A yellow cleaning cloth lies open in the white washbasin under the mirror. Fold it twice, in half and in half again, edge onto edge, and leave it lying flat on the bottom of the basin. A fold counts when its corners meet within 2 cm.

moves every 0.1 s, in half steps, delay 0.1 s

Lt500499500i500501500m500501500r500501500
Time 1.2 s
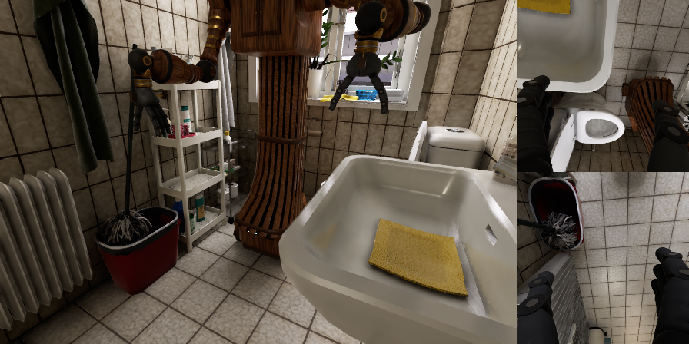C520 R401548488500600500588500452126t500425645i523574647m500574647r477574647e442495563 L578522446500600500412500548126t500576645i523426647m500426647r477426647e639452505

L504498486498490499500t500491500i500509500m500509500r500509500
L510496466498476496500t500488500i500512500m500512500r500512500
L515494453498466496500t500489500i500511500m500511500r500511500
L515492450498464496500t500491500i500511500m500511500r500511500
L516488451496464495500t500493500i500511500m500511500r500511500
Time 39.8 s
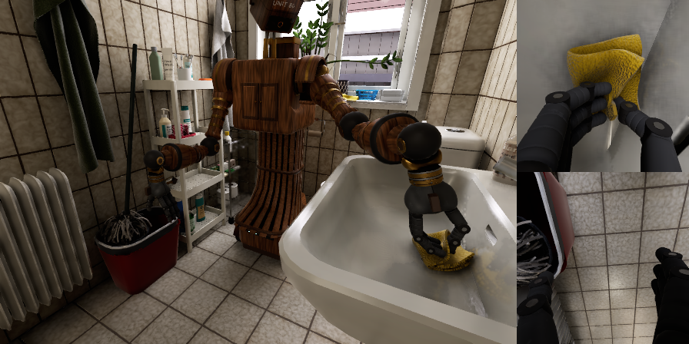C520 R401636488500600500588500452126t500425645i523574647m500574647r477574647e442584563 L601587365528594480589467468004t500519646i523501641m500498642r477499642e583540462

L506502499503500502500
L510506499506500506500
L510508499506500506500
L507508500506500506500
L500504500506502506500
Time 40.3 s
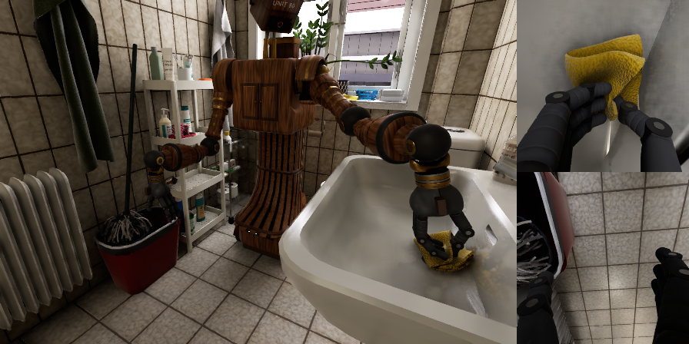C520 R401636488500600500588500452126t500425645i523574647m500574647r477574647e442584563 L603589365523596484590472467004t500519646i523501641m500498642r477499642e582534459

L496504502504504505500
L489504503505510508500
L485504505509514513500
L481502507508516514500
L477500507508516514500
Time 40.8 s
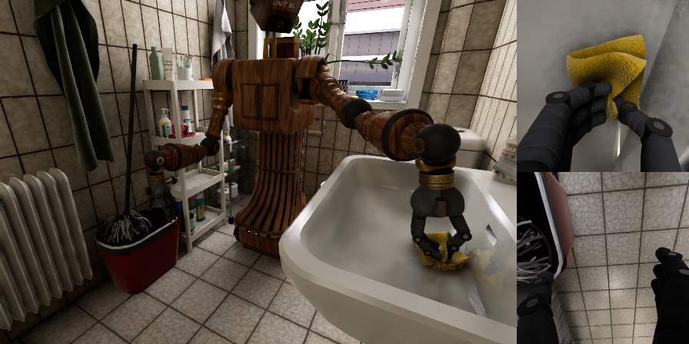C520 R401636488500600500588500452126t500425645i523574647m500574647r477574647e442584563 L599589366513598488588483457004t500519646i523502640m500498642r477499642e582529458

L480502506507518511500
L478500505505518510500
L480500506502516508500
L481498507501512506500
L491502506501508503500
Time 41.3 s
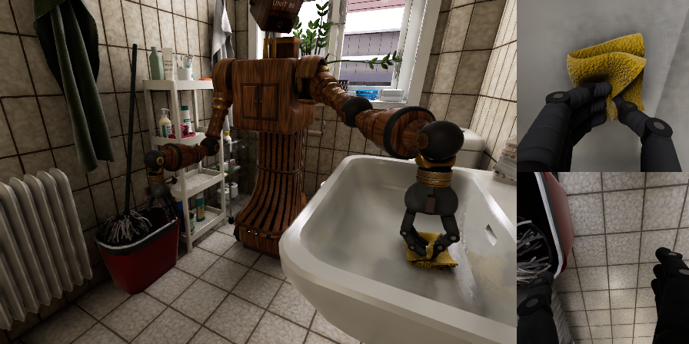C520 R401636488500600500588500452126t500425645i523574647m500574647r477574647e442584563 L594589367504599490582491444004t500519646i523502640m500498642r477499642e581528457

L496502502
hold
hold
Lt500509499
Lt500522501
Lt500527502
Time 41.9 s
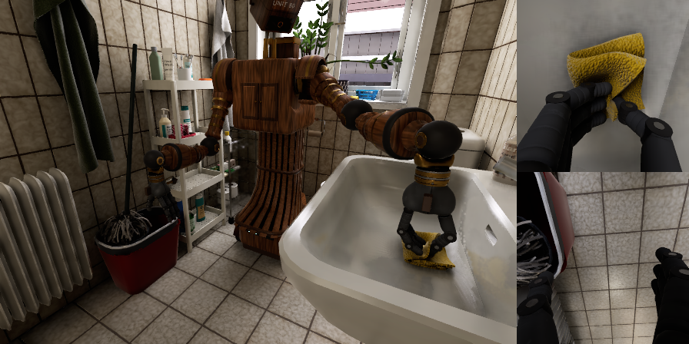C520 R401636488500600500588500452126t500425645i523574647m500574647r477574647e442584563 L593589367502600490581492442006t500522645i523502640m500499642r477499642e582530458

Lt500528500
Lt500523498i500499500
hold
hold
hold
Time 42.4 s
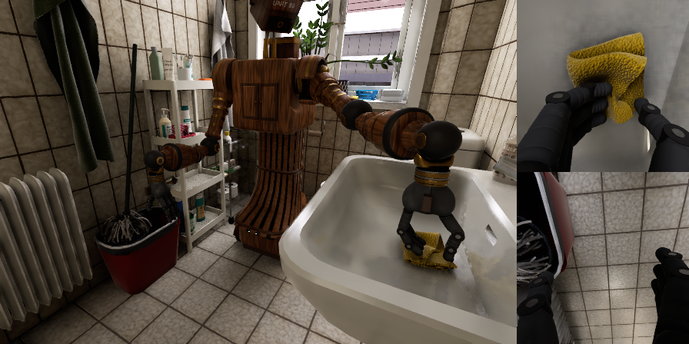C520 R401636488500600500588500452126t500425645i523574647m500574647r477574647e442584563 L593589367502600490581492442036t500553646i523502640m500499642r477499642e582530458

hold
L500500500496500488500
L497500501490498478500
L493502503488498474500
L495500504486498470500
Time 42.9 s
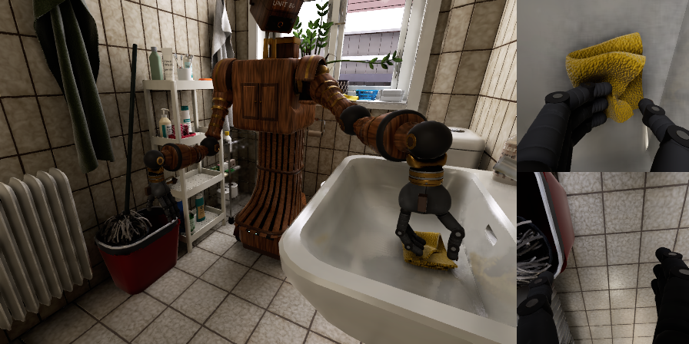C520 R401636488500600500588500452126t500425645i523574647m500574647r477574647e442584563 L593589367514598486580481443040t500557645i523501640m500499642r477499642e582539462

L495500504484498469500
L495502504486500470500
L495502504488500474500
L496502502490498478500
L497500501494498487500
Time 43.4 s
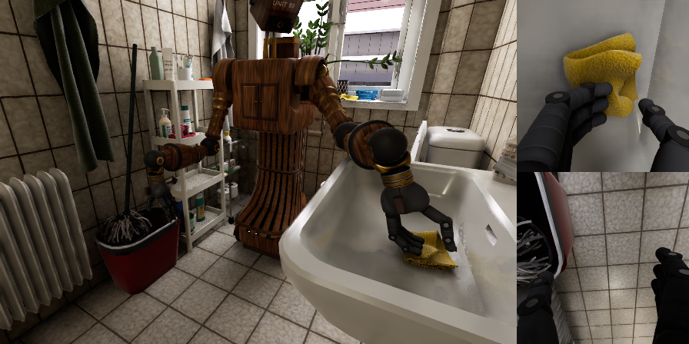C520 R401636488500600500588500452126t500425645i523574647m500574647r477574647e442584563 L592589368539589474572454448040t500557645i523502640m500500642r477499642e579551467

hold
hold
hold
Lt500476500
hold
hold
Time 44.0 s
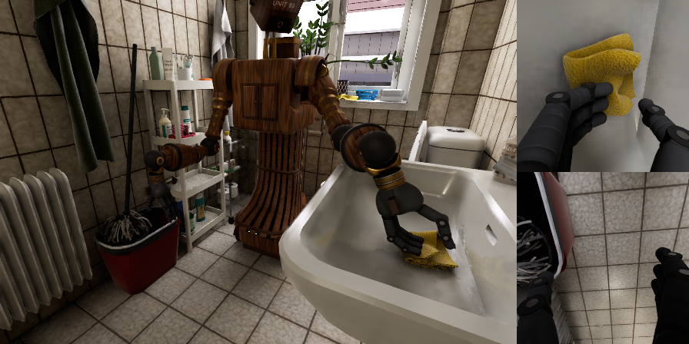C520 R401636488500600500588500452126t500425645i523574647m500574647r477574647e442584563 L592589368542587473570450449031t500548645i523502639m500500642r477499642e579551468

hold
hold
hold
hold
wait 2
L503502499506502513500
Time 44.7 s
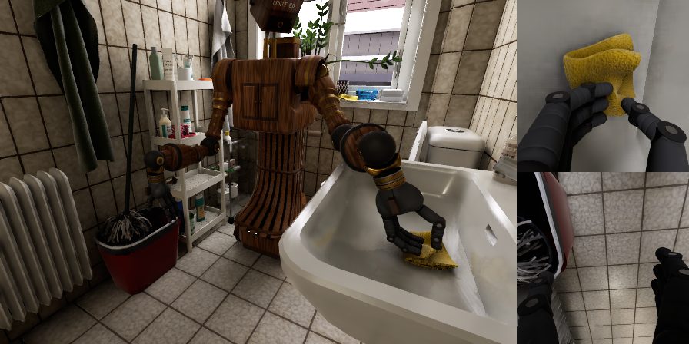C520 R401636488500600500588500452126t500425645i523574647m500574647r477574647e442584563 L592589368542587473570450449016t500533645i523502639m500500642r477499642e579551467

L506500499511502524500
L507500497513500529500
L507500497514500530500
L507500497514502530500
L507500497513502529500
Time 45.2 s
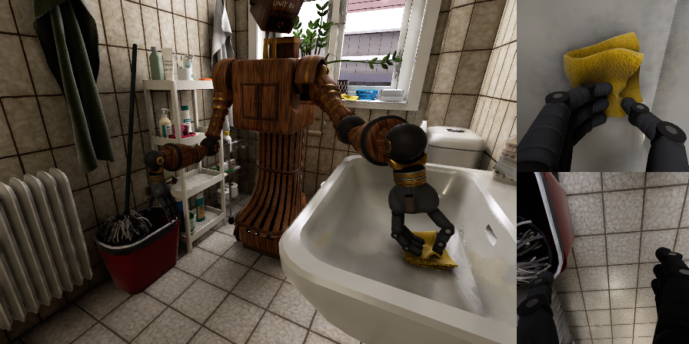C520 R401636488500600500588500452126t500425645i523574647m500574647r477574647e442584563 L592589368517597484579477444016t500533645i523502640m500500642r477499642e582540462

L507500497512502526500
L504500498510500522500
L501500498506500513500
L500500500
hold
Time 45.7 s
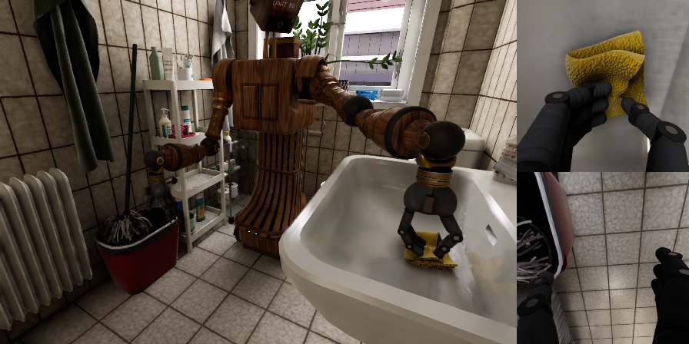C520 R401636488500600500588500452126t500425645i523574647m500574647r477574647e442584563 L593589367501600491581494442016t500533645i523501640m500500642r477499642e581527457

hold
L500502500501500503500
L500504500502500508500
hold
hold
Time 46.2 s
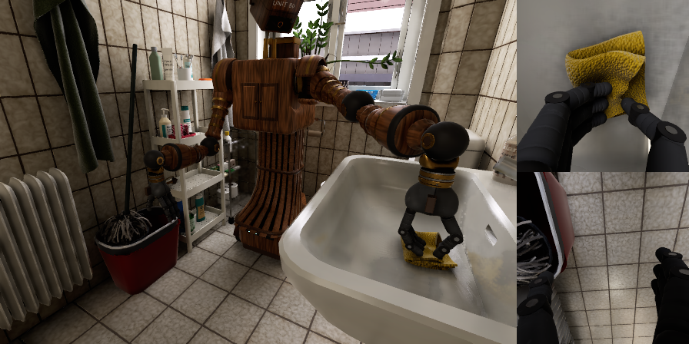C520 R401636488500600500588500452126t500425645i523574647m500574647r477574647e442584563 L593589367498600492582498442016t500533645i523502640m500500642r477499642e581522456

hold
hold
Lt500518500
hold
hold
hold
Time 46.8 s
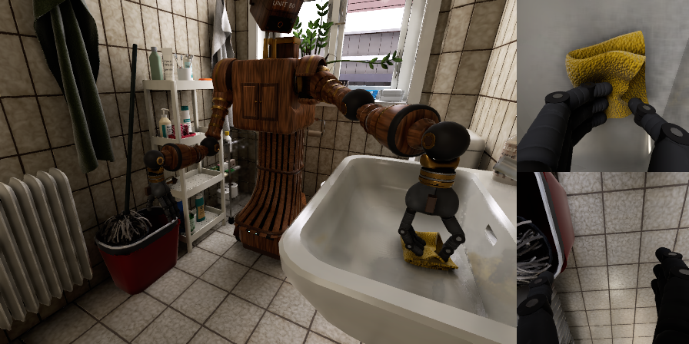C520 R401636488500600500588500452126t500425645i523574647m500574647r477574647e442584563 L593589367498600492581497442030t500547645i523502640m500500642r477499642e581522456

hold
hold
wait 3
L500500500496500491500
L499498502493500481500
L496500502492500479500
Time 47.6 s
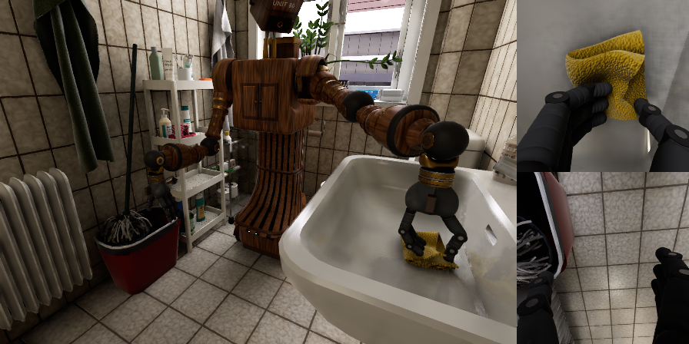C520 R401636488500600500588500452126t500425645i523574647m500574647r477574647e442584563 L593589367503600490581492442033t500551645i523502640m500500642r477499642e582531459

L495500504489498476500
L495500504485498472500
L495500504487498468500
L495500504487498468500
L495500504486498470500
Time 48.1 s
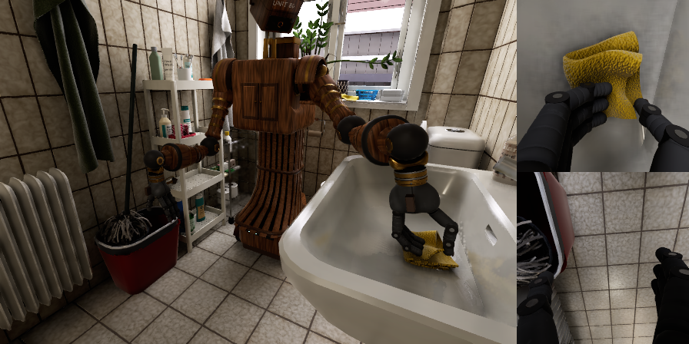C520 R401636488500600500588500452126t500425645i523574647m500574647r477574647e442584563 L592589368528594480576465446033t500551645i523502640m500500642r477499642e581547465

L495500504486500473500
hold
hold
L500500500
L500500500498500499500
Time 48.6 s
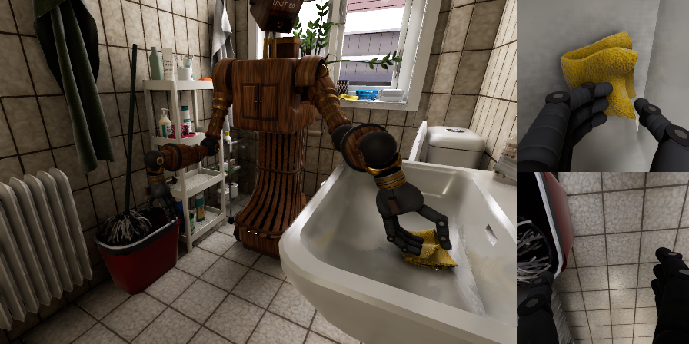C520 R401636488500600500588500452126t500425645i523574647m500574647r477574647e442584563 L592589368542587473570451449033t500551645i523502640m500500642r477499642e579552468

hold
hold
Lt500487500
Lt500475500
hold
hold
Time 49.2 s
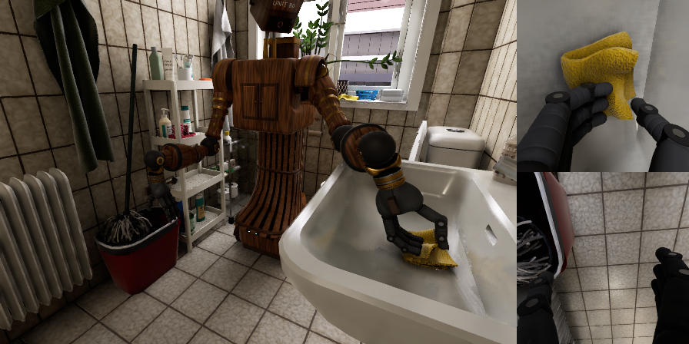C520 R401636488500600500588500452126t500425645i523574647m500574647r477574647e442584563 L592589368542587473570450449020t500538645i523502640m500500642r477499642e579552468

hold
hold
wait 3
Lt500521500
Lt500527500
Lt500526499
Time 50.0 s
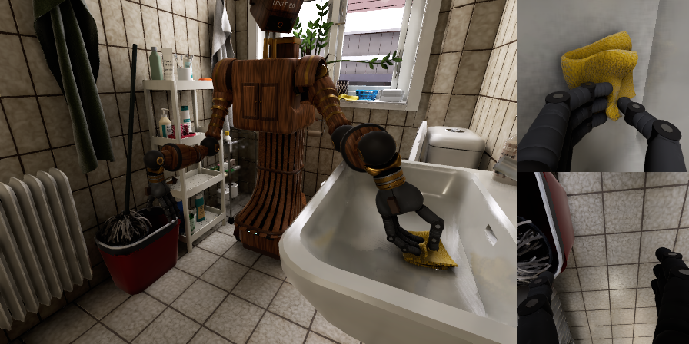C520 R401636488500600500588500452126t500425645i523574647m500574647r477574647e442584563 L592589368542587473570450449018t500535646i523502640m500499642r477499642e579552468

Lt500519499
Lt500514499
Lt500510500
Lt500507500
hold
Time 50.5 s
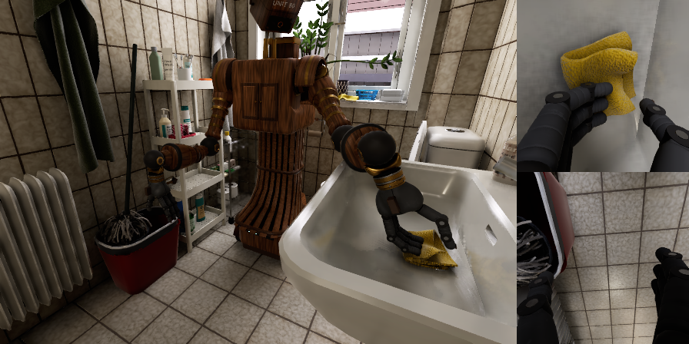C520 R401636488500600500588500452126t500425645i523574647m500574647r477574647e442584563 L592589368542587473570450449044t500561645i523502640m500499642r477499642e579552468

hold
hold
Lt500479501
Lt500476501
Lt500478500
Lt500485499
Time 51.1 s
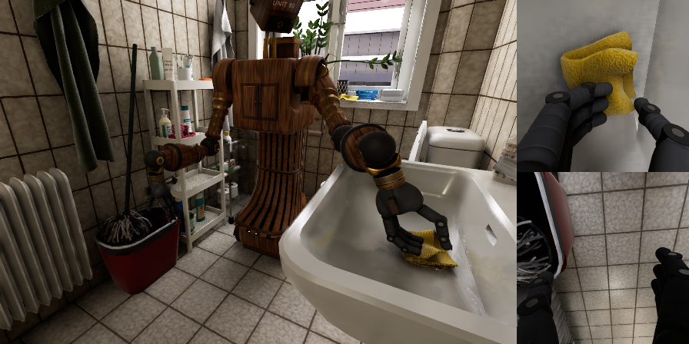C520 R401636488500600500588500452126t500425645i523574647m500574647r477574647e442584563 L592589368542587473570450449030t500547646i523502640m500499642r477499642e579552468

hold
Lt500495499
hold
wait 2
L503500499507500511500
L505500496513500525500
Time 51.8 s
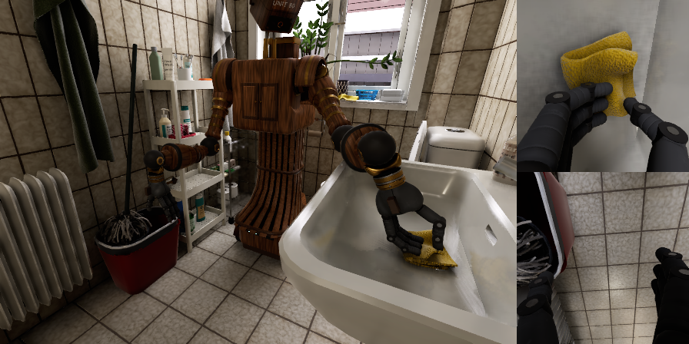C520 R401636488500600500588500452126t500425645i523574647m500574647r477574647e442584563 L592589368541587473571451449019t500536645i523502640m500500642r477499642e580550467

L507500497515500533500
L507500497515502533500
L507500497515502533500
L507500497513502532500
L504500498512502526500
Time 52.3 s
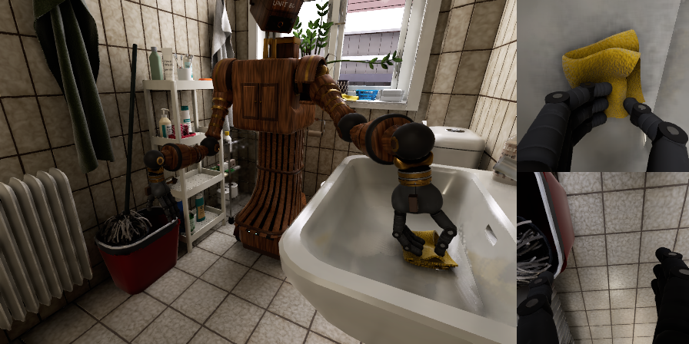C520 R401636488500600500588500452126t500425645i523574647m500574647r477574647e442584563 L593589368515598485580479444019t500536645i523501640m500500642r477499642e582539462

L504500498510500522500
L501502498505500515500
L499502502
hold
L502502501502500501500
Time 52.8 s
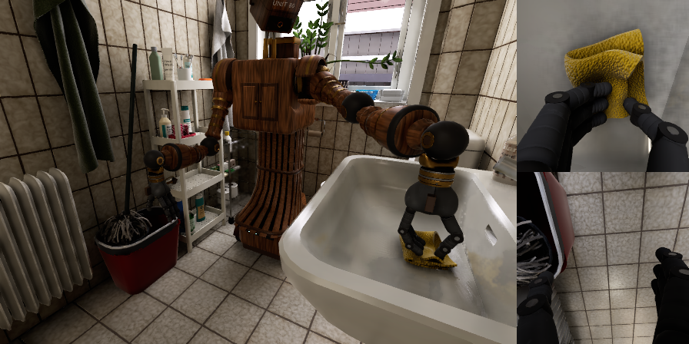C520 R401636488500600500588500452126t500425645i523574647m500574647r477574647e442584563 L593589367498600492581497442019t500536645i523501640m500500642r477499642e582525457

hold
hold
Lt500503500
L500502500t500517500
hold
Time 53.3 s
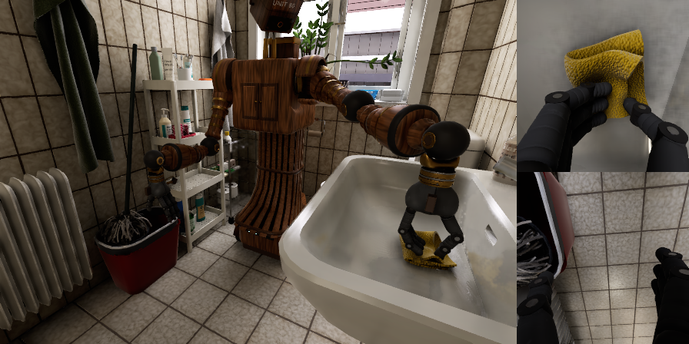C520 R401636488500600500588500452126t500425645i523574647m500574647r477574647e442584563 L593589367498600492581498442020t500537645i523501640m500500642r477499642e581523456

hold
hold
hold
Lt500501500
hold
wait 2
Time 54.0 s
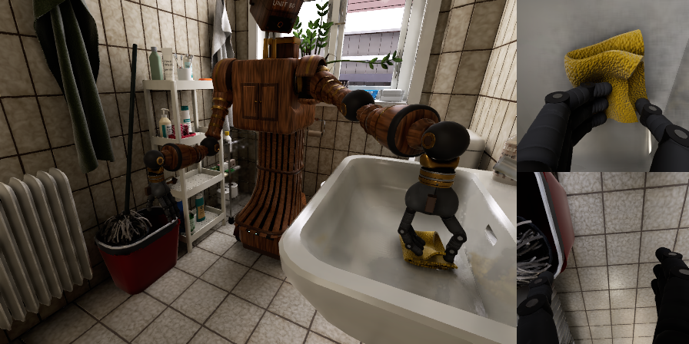C520 R401636488500600500588500452126t500425645i523574647m500574647r477574647e442584563 L593589367498600492581498442035t500552645i523501640m500500642r477499642e581522456

L501496498498500499500
L501492498498500496500
L502494501
hold
hold
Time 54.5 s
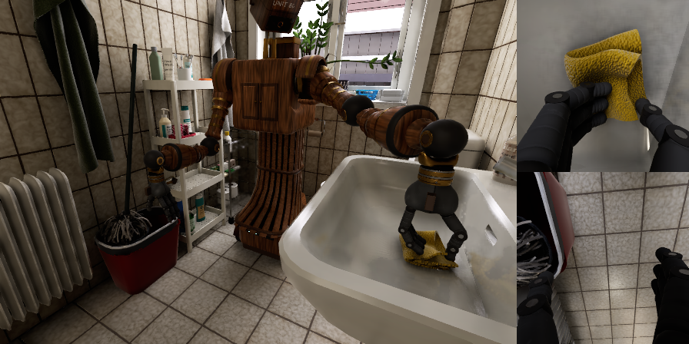C520 R401636488500600500588500452126t500425645i523574647m500574647r477574647e442584563 L593588367499600492581496442035t500552645i523501640m500500642r477499642e582527457

L500498500
hold
hold
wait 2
L503494499
L503488499497500501500
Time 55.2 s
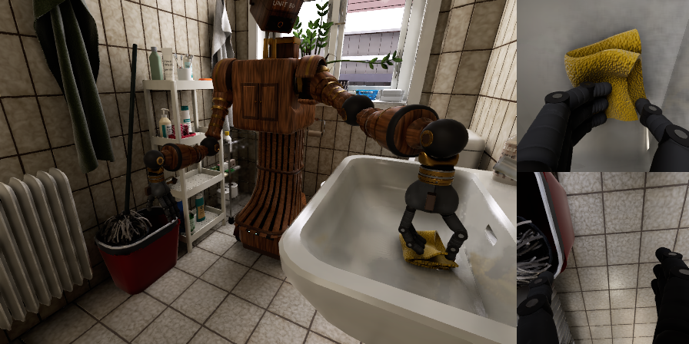C520 R401636488500600500588500452126t500425645i523574647m500574647r477574647e442584563 L593588367499600492581496442035t500552645i523501640m500500642r477499642e582526457

L503490499
hold
hold
hold
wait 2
Lt500479500i500504496
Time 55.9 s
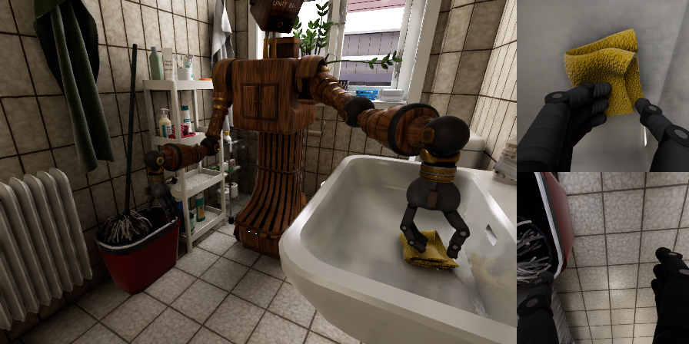C520 R401636488500600500588500452126t500425645i523574647m500574647r477574647e442584563 L594587367499600490581495442035t500552645i523501640m500500642r477499642e583528458

Lt500474500
hold
hold
hold
hold
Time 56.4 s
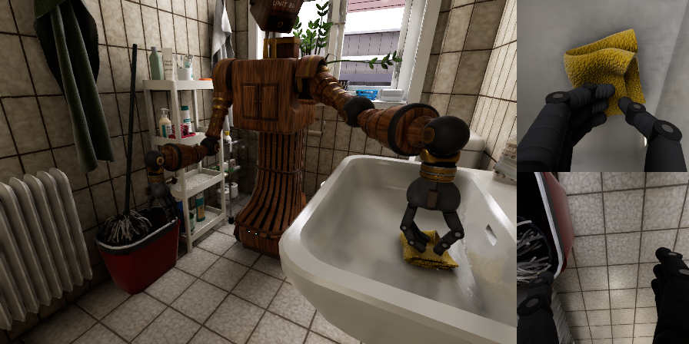C520 R401636488500600500588500452126t500425645i523574647m500574647r477574647e442584563 L594587367499600490581495442011t500528645i523505636m500500642r477499642e583528458

hold
Li500501500
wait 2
L500500500501480498500
L499502502501460494500
L499502502500446493500
L499502502498438492500
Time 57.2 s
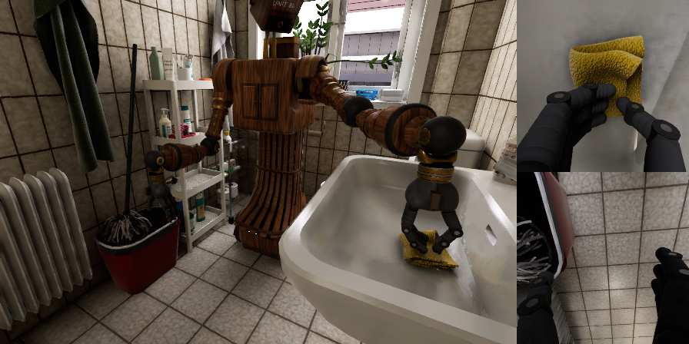C520 R401636488500600500588500452126t500425645i523574647m500574647r477574647e442584563 L594587367504600491591493460010t500527645i523506636m500500642r477499642e582527457

L499500502496434491500
L501500503493432489500
L502502501493434489500
L500504500490436489500
L500502500490440489500
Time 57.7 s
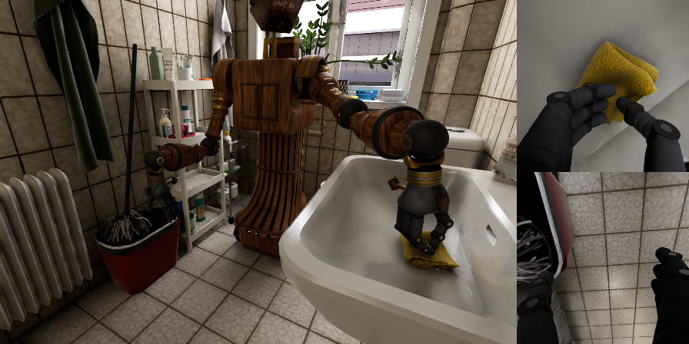C520 R401636488500600500588500452126t500425645i523574647m500574647r477574647e442584563 L594588367520598493594483528010t500527645i523506636m500500642r477499642e577529457

L499504502489446491500
L499504502490458494500
L502506501494472494500
L500504500497486498500
L499504502498496499500
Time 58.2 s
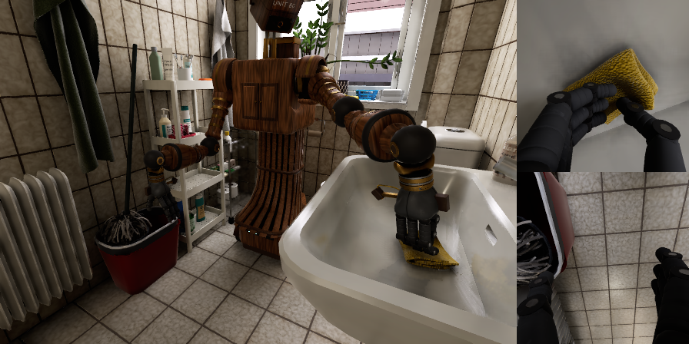C520 R401636488500600500588500452126t500425645i523574647m500574647r477574647e442584563 L594589368528596494578481560010t500527645i523506636m500500642r477499642e574528456

L500504500
hold
hold
Lt500511500
Lt500528500
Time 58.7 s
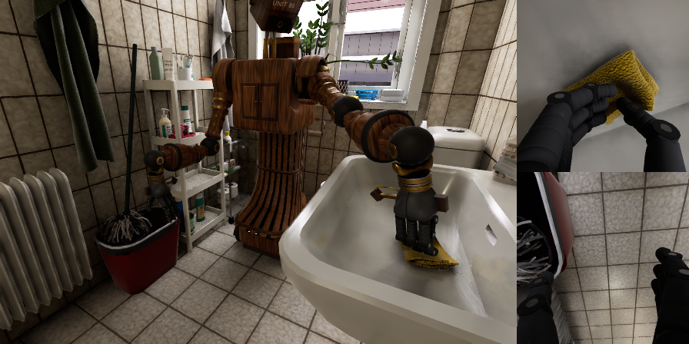C520 R401636488500600500588500452126t500425645i523574647m500574647r477574647e442584563 L594589368528596494578481560010t500528645i523506636m500500642r477499642e573528456

Lt500520502
hold
Lt500509501
Lt500508501
Lt500508501
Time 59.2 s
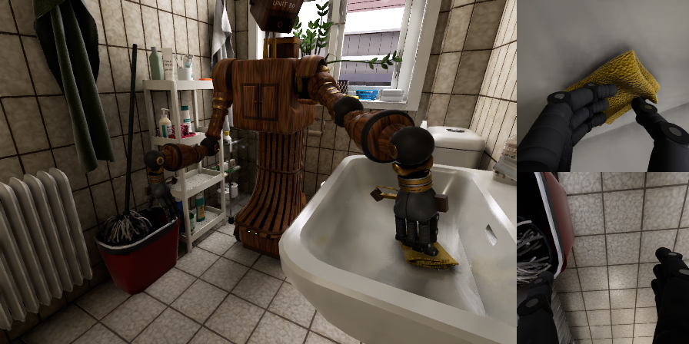C520 R401636488500600500588500452126t500425645i523574647m500574647r477574647e442584563 L594589368528596494578481560032t500550647i523506636m500500641r477499642e573528456

Lt500508501
Lt500508500
Lt500508500
Lt500509499
Lt500508499
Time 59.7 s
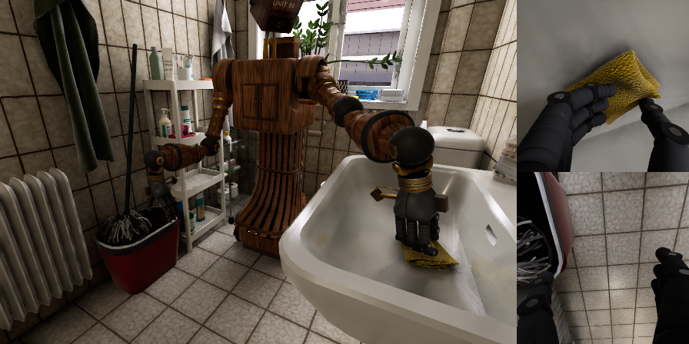C520 R401636488500600500588500452126t500425645i523574647m500574647r477574647e442584563 L594589368528596494578481560043t500561648i523506636m500500641r477499642e573528456

Lt500508499
Lt500508499
Lt500508498
Lt500508498
Lt500507498
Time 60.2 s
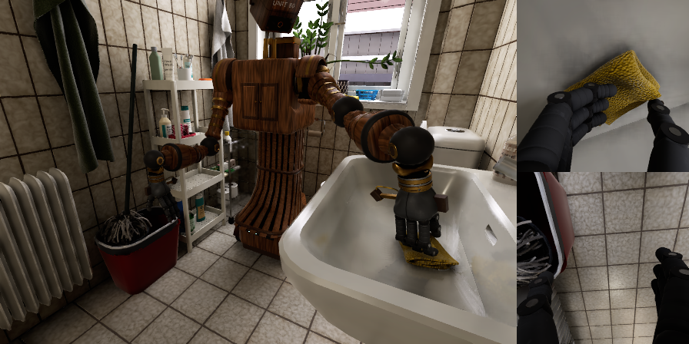C520 R401636488500600500588500452126t500425645i523574647m500574647r477574647e442584563 L594589368528596494578481560054t500572646i523506636m500500641r477499642e573528456

L502498501
L500490500500500496500
L500486500503498492500
hold
hold
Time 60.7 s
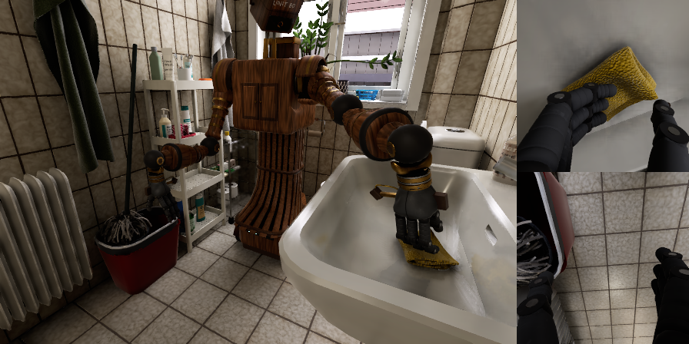C520 R401636488500600500588500452126t500425645i523574647m500574647r477574647e442584563 L594587368531595496577477560060t500577644i523506636m500500642r477499642e572525456

L500498500
hold
L500496500
L502490501496500502500
L502486501495502504500
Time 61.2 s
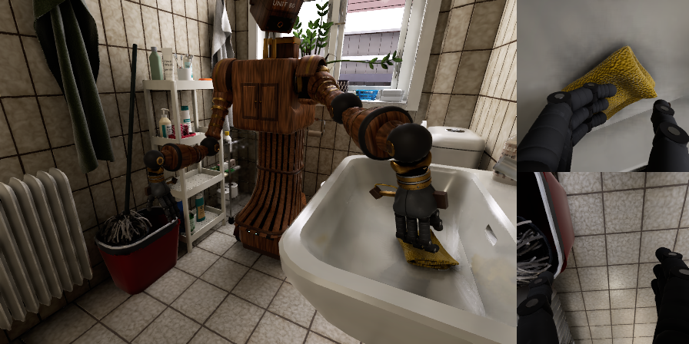C520 R401636488500600500588500452126t500425645i523574647m500574647r477574647e442584563 L594587367531595495577478560060t500577644i523506636m500500642r477499642e572525455

hold
L500496500
hold
hold
L501478503498510503500t500488503i500469510m500470506r500470506
